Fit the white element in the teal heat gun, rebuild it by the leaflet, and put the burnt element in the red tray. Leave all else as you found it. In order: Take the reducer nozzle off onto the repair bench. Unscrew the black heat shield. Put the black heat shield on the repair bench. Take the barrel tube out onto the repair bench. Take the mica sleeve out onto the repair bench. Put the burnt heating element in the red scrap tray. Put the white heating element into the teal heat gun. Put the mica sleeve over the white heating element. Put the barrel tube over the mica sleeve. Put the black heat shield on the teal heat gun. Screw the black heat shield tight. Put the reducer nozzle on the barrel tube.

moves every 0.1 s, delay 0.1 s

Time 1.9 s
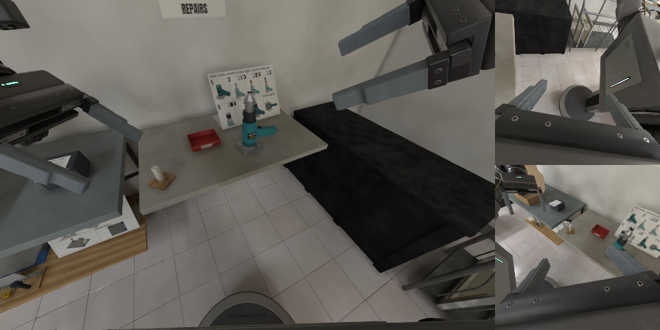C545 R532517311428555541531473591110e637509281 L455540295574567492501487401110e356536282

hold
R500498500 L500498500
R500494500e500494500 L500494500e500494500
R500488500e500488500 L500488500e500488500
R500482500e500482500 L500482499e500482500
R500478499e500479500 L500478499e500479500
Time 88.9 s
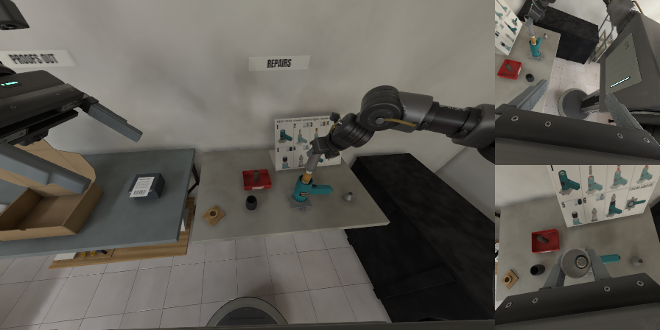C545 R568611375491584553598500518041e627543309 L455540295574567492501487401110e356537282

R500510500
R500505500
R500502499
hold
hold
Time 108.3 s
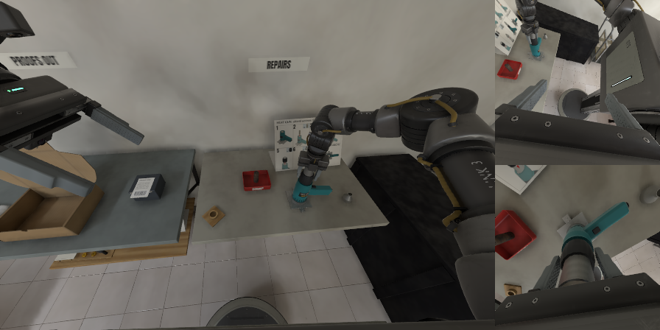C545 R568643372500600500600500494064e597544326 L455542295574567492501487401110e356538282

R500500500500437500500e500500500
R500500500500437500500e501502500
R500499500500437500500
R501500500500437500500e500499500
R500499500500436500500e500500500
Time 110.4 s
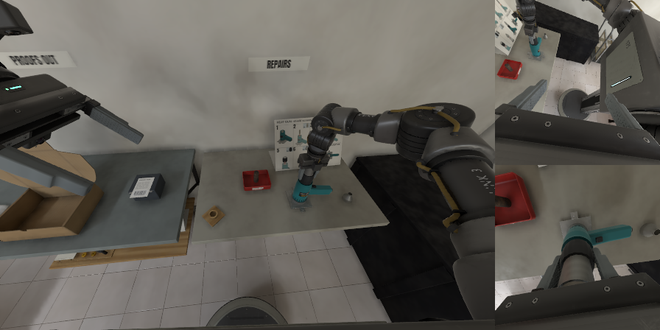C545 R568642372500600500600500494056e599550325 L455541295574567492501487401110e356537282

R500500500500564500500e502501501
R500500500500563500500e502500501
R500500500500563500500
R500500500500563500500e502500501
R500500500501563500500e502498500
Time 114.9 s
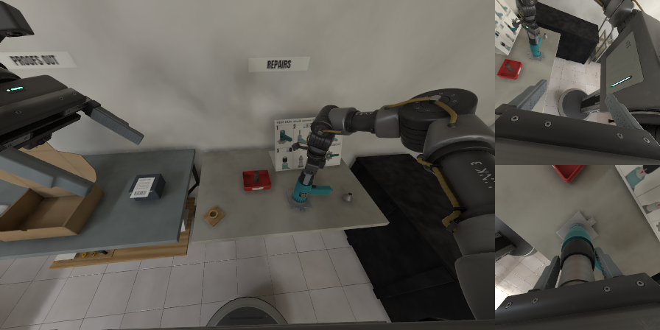C545 R568643372500600500529500596064e597544326 L455542295574567492501487401110e356538282

R500499500500480500460
R500500499500496500460
R500500500500502500490
R500500500500521500490
R500500500500544500490
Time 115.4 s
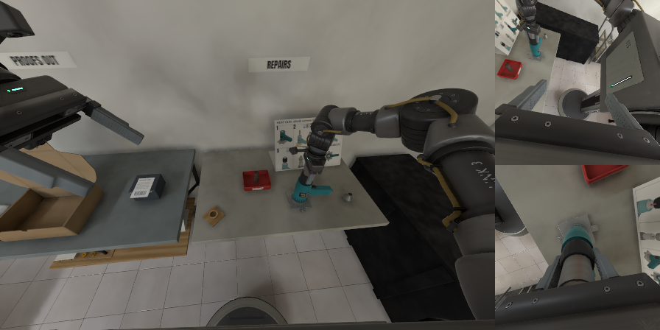C545 R568643372500600500511500599056e597545326 L455542295574567492501487401110e356538282

R500500500500559500500
R500500500500563500500
R500500500500563500500
R500500500500563500500e503509500
R500500499501563500500e503504499
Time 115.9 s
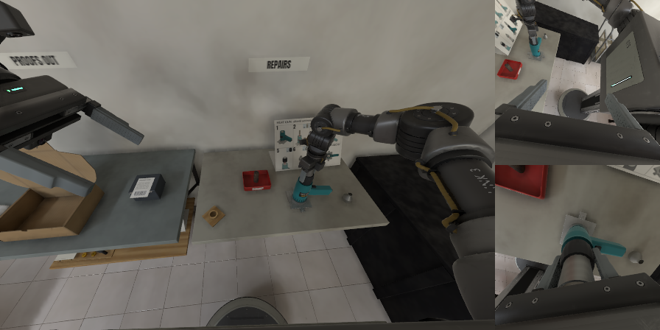C545 R568643372500600500592500538056e599551325 L455542295574567492501487401110e356538282

R500501499501564500500e502498500
R500501499500564500500
R500500499500563500500e500500500
R500500500500563500500e501500501
R500501500501563500500e501499500
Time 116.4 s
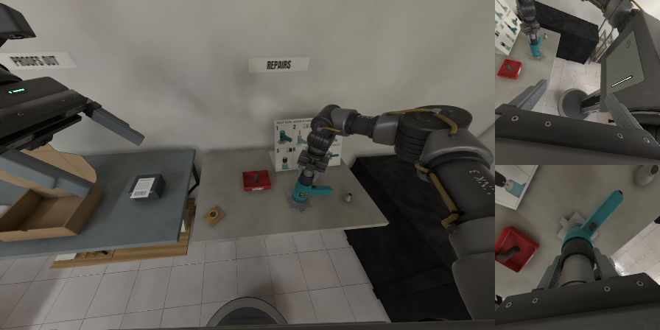C545 R568643372500600500574500433056e599551325 L455542295574567492501487401110e356538282

R500501500501563500500e501499500
R500501500500564500500
R500500500501563501500e503501498
R500500500501563501500e502496499
R500500500501563500500 Le500501500
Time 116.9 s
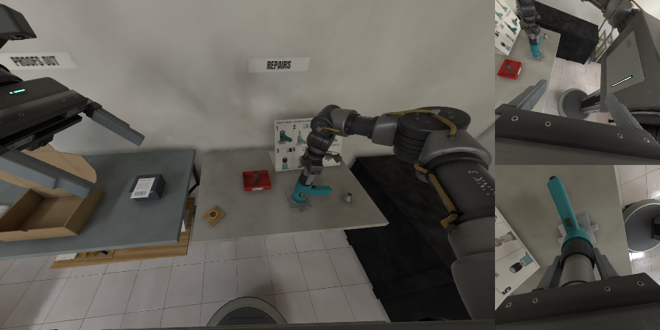C545 R568645372500600499484499401056e599553325 L455543295574567492501487401110e356539282

R500501500501564500500e502500500
R500500500501563500500
R500500500501563500500e503498500
R500500500501563500500e502498500
R500501500501562500500e501499500
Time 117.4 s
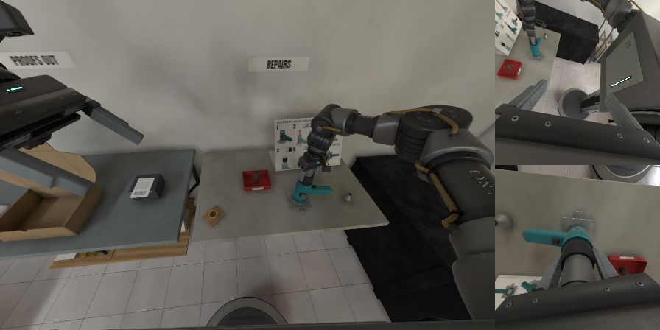C545 R568643372500600499402500482056e599551325 L455542295574567492501487401110e356538282

R500500500501543500500
R500500500501520500500
hold
hold
R500500500500500500510
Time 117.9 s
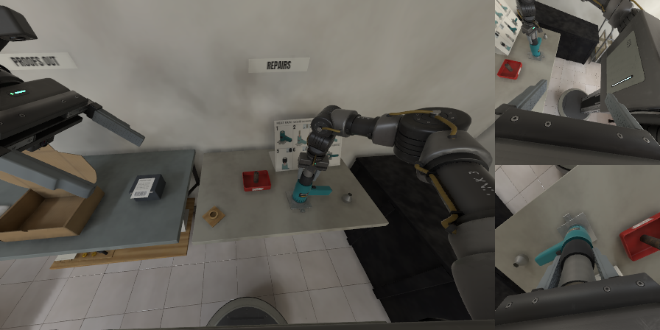C545 R568644372500600500402500521056e600553325 L455543295574567492501487401110e356538282

R500500500500500500508
hold
hold
R500500500500498500500
R500500500500480500500
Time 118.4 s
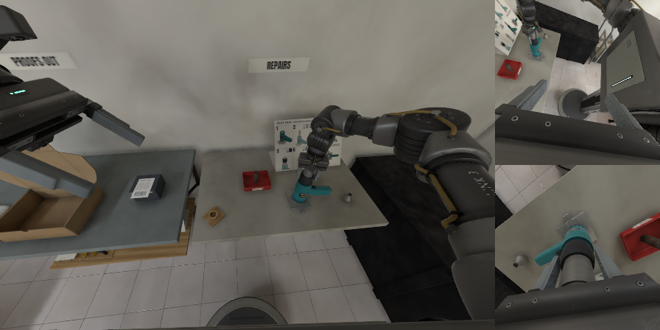C545 R568644372500600500402500520064e599553325 L455542295574567492501487401110e356538282

R500500500500456500500
R500500499500441500500e497486501
R500499500501437500500
R500499500500436500500
R500500500500436499500
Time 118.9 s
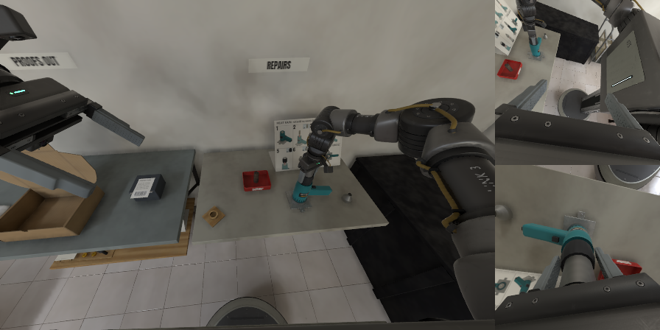C545 R568644372500600500426500432064e598547325 L455542295574567492501487401110e356538282

R500500500500437499500
R500500500500437500500e499498500
R500499500500437500500
R501500500500437500500e502500499
R500499500500437500500e503502499
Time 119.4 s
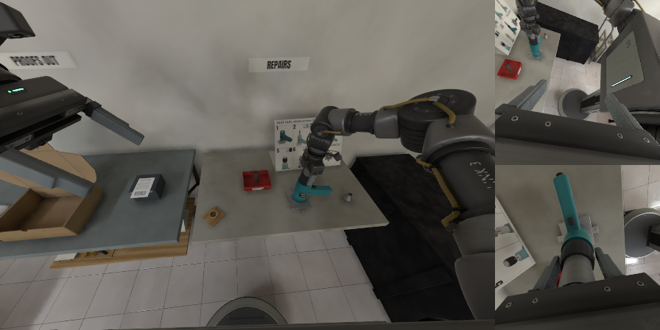C545 R568643372500600500528500404064e597544326 L455542295574567492501487401110e356538282

R500500499500437500500
R500500500500437500500e500498500
R500500500500437500500e501501500
R500500500500437500500
R500500500500437500500e500500500
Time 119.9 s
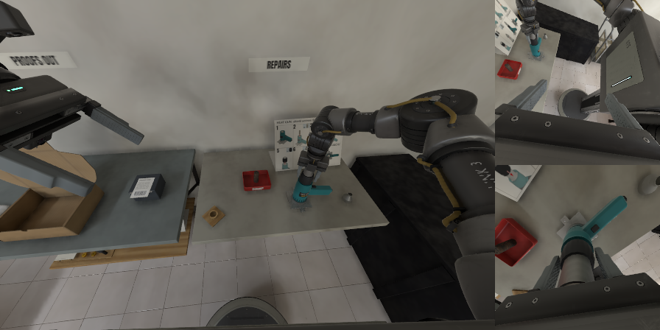C545 R568643372500600500599500483064e597544326 L455542295574567492501487401110e356538282

R500500500500437499500e501502500
R500501500500437500500e501503500
R500500500500436500500e500500500
R500499500500437500500e500499500
R500499500500437500500e500501500
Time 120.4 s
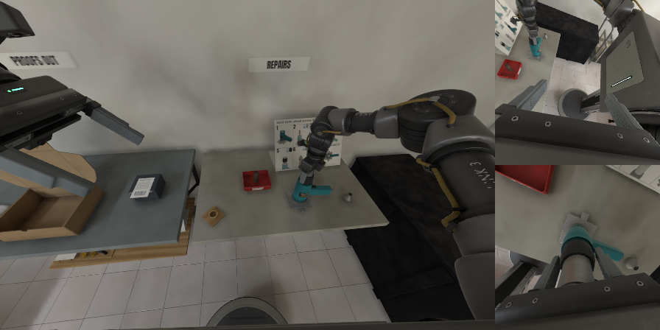C545 R568643372500600500559500581064e597544326 L455542295574567492501487401110e356538282

R500500500500438500460
R500500500500457500460
R500499500500480500460
R500499500500496500490
R500499500500502500490
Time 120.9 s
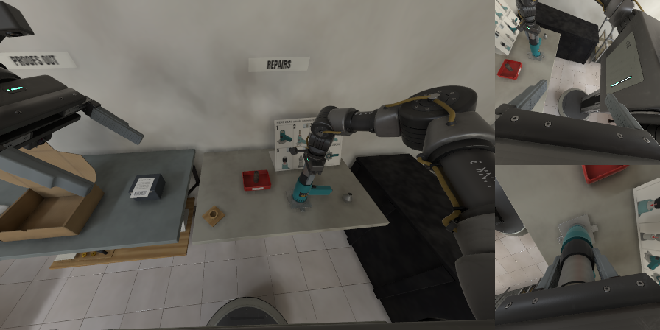C545 R568643372500600500501500600055e596543326 L455542295574567492501487401110e356538282

R500499500500520500490
R500500500500544500500
R500500500500558500500
R500500500500563500500
R500500500500563500500
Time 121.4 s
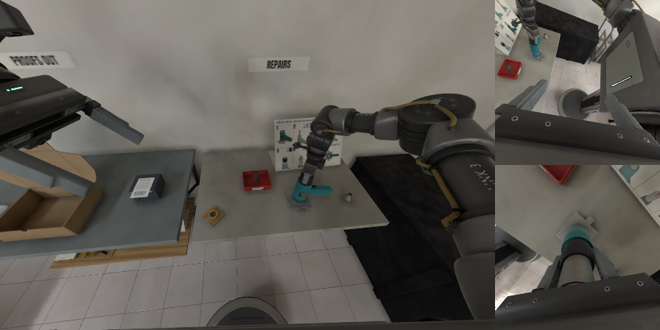C545 R568643372500600500559500581055e597546325 L455542295574567492501487401110e356538282

R500500500500563500500
R500500500501563500500e503507499
R500500500501563500500e503502500
R500500500501563500500e502500500
R500500500500564500500e501501501
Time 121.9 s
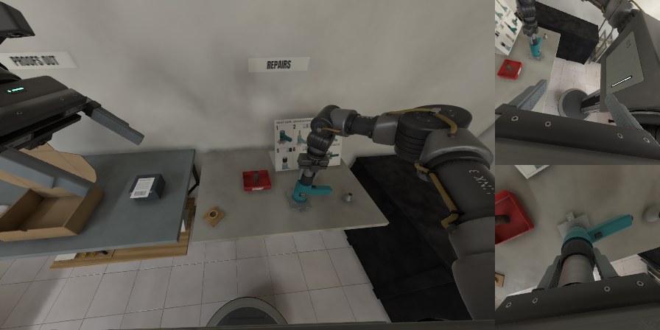C545 R568643372500600500596500473055e599551325 L455542295574567492501487401110e356538282

R500500500500563500500e502501499 Le500499500
R500500500501563500500e501499500
R500500500501563500500e502501500
R500500500501563500500e502501500
R500500500501564501500e502497499
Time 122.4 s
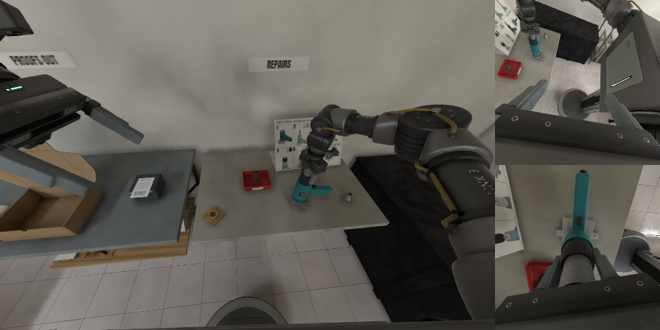C545 R568643372500600499518499402055e599552325 L455541295574567492501487401110e356537282

R500500500501563500500
R500500500501562500500e502500500
R500500500501562500500e503501500
R500500500501552500500e502497500
R500500500501538500500
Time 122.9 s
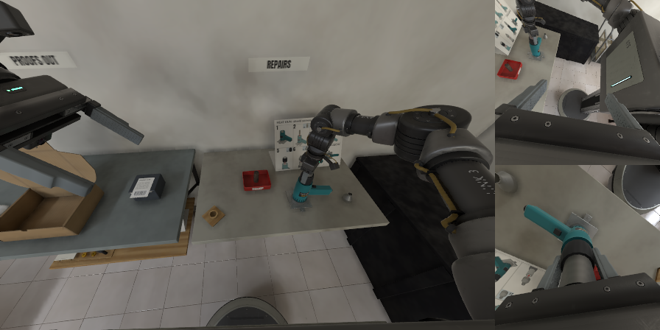C545 R568643372500600499429499430055e599551325 L455541295574567492501487401110e356537282

R500500500501522500500
hold
R500499499500505500500
hold
hold
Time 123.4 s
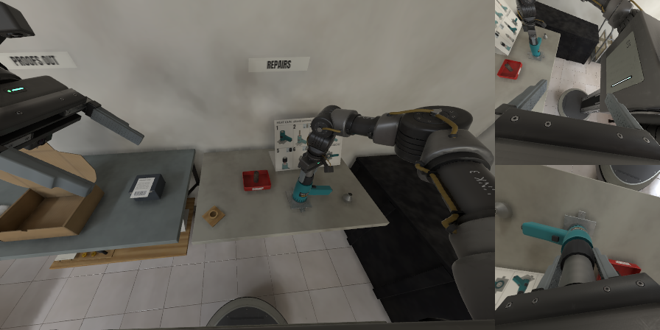C545 R568644372500600500414500449056e599552325 L455542295574567492501487401110e356538282

R500499499500503500511
hold
hold
R500500500
R500498500
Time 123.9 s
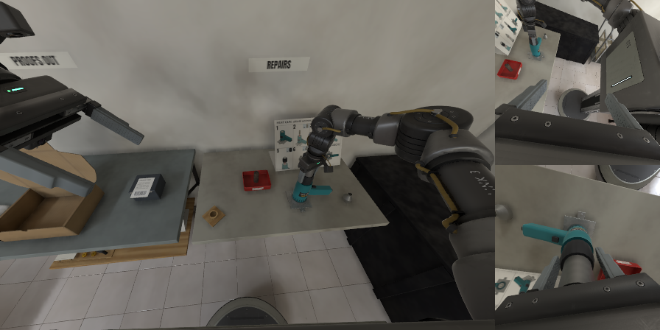C545 R568643372500600500413500451067e600552325 L455542295574567492501487401110e356538282

R500491500
R500480500e500480499
R500467500e500470498
R500458500e499466497
R500454499e499463495
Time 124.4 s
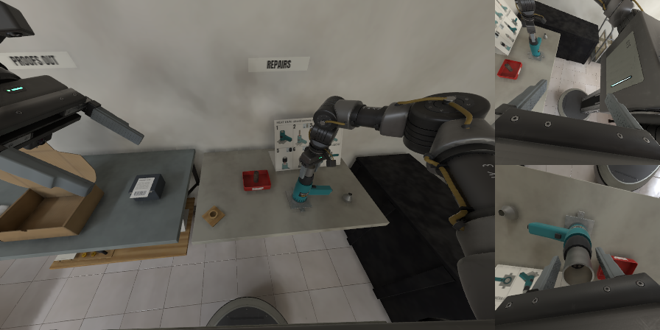C545 R568631372500600500413500451067e600542324 L455542295574567492501487401110e356538282

R505456499500497500500e503465492
R517459498502490500500e513469488
R531468497504479499496
R545479496507465498500
R554493496509454496500
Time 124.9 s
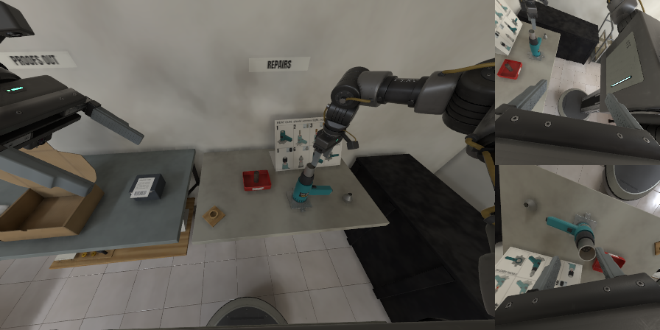C545 R579613371500600506430505429063e610527316 L455542295574567492501487401110e356538282

R557507496510449494500
R554519498510449492500
R551528500511448490500e544525472
R547534501511448488500e540531473
R543539502511450486500e535535474
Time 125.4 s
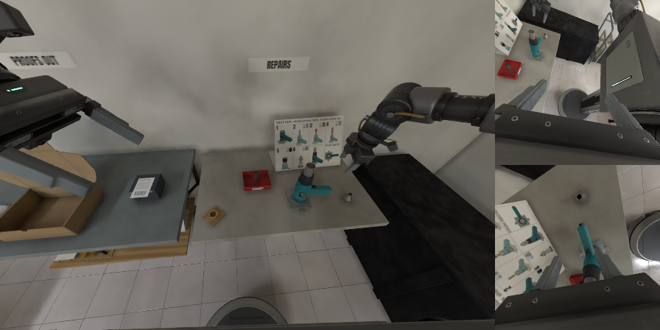C545 R606623371500597525514525404063e632534302 L455542295574567492501487401110e356538282

R540543502511450484500e530540476
R536547503511451482500
R533549504511451480500e519535480
R529550505511452479500e514535484 Le500500500
R526552504511455478500e509537487
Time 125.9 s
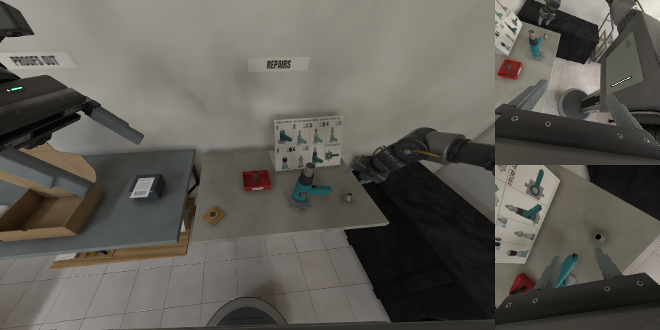C545 R622644372501591541583523449063e641549294 L455542295574567492501487401110e356537282

R522552504510461479500e503536494
R517549504508471484500e498534499
R510540503505483491500e496530501
R504529502503493496500
R500518501
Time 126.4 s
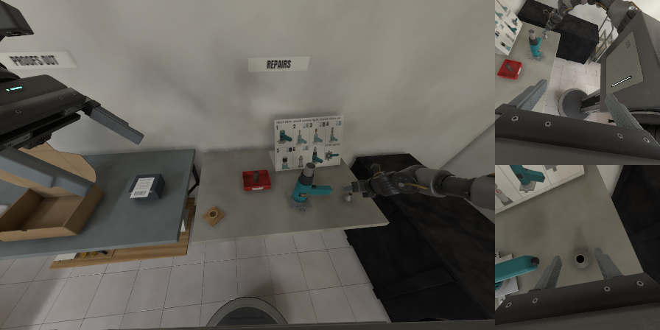C545 R632669374500585552600500500063e642567291 L455541295574567492501487401110e356537282

R500509500
R500503500
hold
hold
R499500500
hold
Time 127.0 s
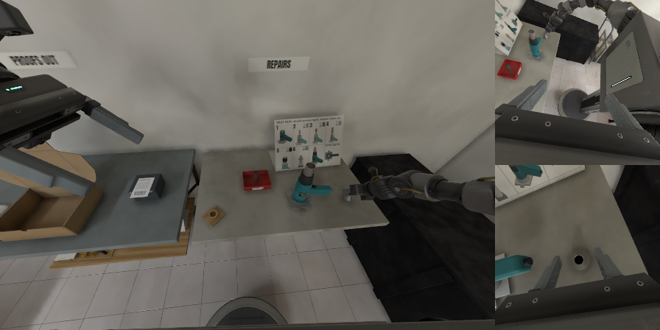C545 R632671374500585553600500499063e641569292 L455541295574567492501487401110e356537282

hold
R500506500
R500514500
R500523501
R500528501
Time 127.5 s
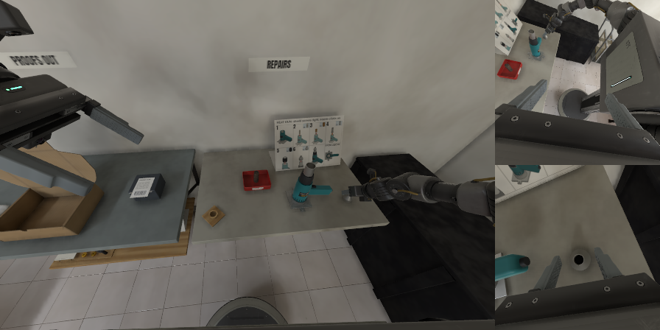C545 R632676374500585553600500499063e640573293 L455541295574567492501487401110e356537282

R500525500
R499517500
R500507500
hold
hold
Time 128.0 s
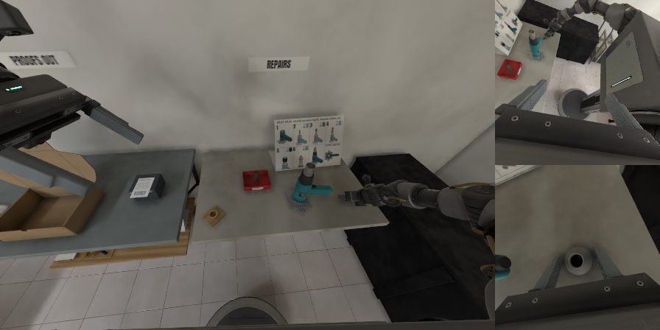C545 R631684374500585553600500499063e637578295 L455541295574567492501487401110e356537282

R500500500500500500460
R500500500500500500460
R500500500500500500460
hold
R500499500500500500460
R500499500500500500490
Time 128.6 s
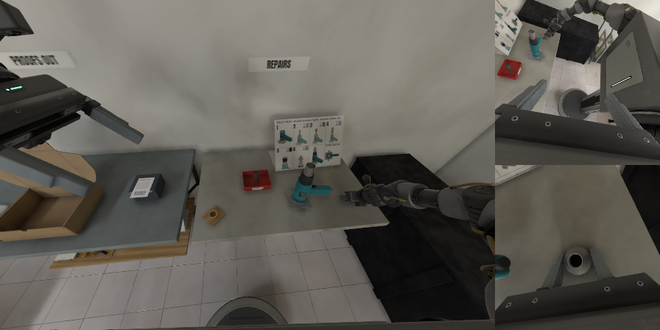C545 R632684374500585553600500499045e637578295 L455541295574567492501487401110e356537282

R500498500500500500490
R500493500500500500490
R499485500
R496471499
R492459499500499500500
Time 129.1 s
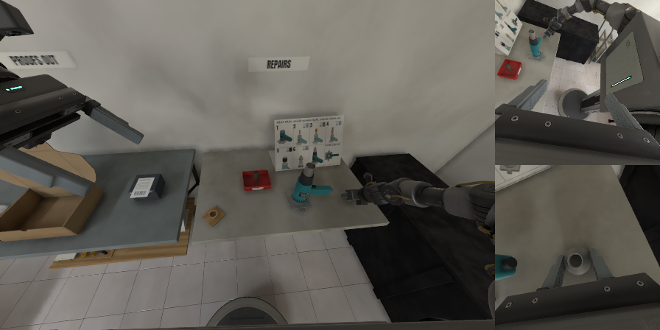C545 R631678374500585553600500499045e639574293 L455541295574567492501487401110e356537282

R486451499500498500500
R478450499499497500500e510468494
R472450499499496500500e507469496
R469452499499496500500e505472497
R466453499500496500500e503475499
